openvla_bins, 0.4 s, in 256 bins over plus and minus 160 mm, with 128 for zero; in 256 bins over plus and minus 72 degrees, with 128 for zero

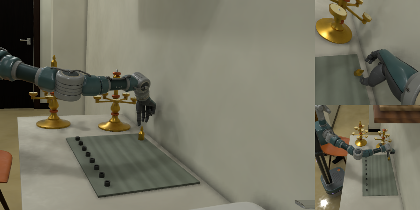R -71 74 1563, -7 97 21, 30 -18 94, 56, tips 15 11 125, 24 82 125, 6 83 125, -10 40 66, -22 39 60. Base. Camera 495, 7 -98 -20

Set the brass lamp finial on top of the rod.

128 142 130 128 128 128 124 128 132 128 128 124 128 128 124 128 128 128 128 128 128 128 128 128 128
